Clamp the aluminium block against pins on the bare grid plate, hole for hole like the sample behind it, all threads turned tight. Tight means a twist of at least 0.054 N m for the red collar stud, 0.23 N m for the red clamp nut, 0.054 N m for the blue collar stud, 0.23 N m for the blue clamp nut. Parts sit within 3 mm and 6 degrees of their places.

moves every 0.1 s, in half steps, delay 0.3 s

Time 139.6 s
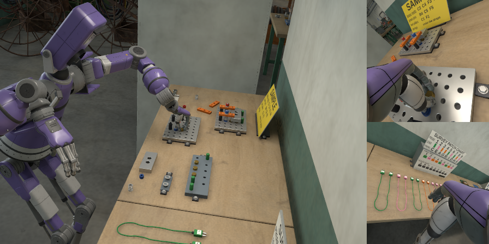C529 R428657470500600500576500435096t515488623i521606624m504606625r487607622e348650470 L518727653500600500420500439012t516469624i524442625m506440625r490457556e454651693

Lt500502500i500497500m500498500
Lt500505500i500493500m500493500r500501501
Lt500506500i500491501m500492500r500501505
Lt500503500m500494500r500501505
Lr500501506
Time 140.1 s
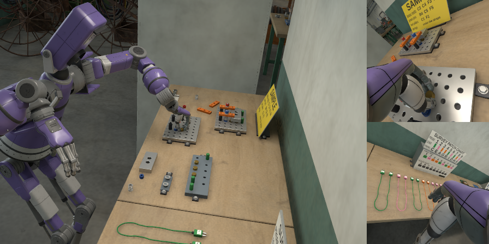C529 R428657470500600500576500435096t515488623i521606624m504606625r487607622e348650470 L518727653501600500420500439018t515472624i524439625m506438625r490457556e454651693

Lr500501505
Lr500501504
L500498500
L501482496500502500500
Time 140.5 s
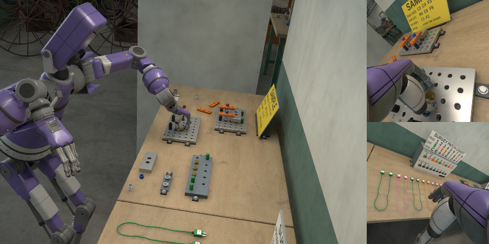C529 R428657470500600500576500435096t515488623i521606624m504606625r487607622e348650470 L518727653501600500420500439030t515476624i524431626m506431625r490459563e454651693

L503466487500504500500
L511470454500516500500
L519482421501528501500e536482462
L526488405501532501500e544482451
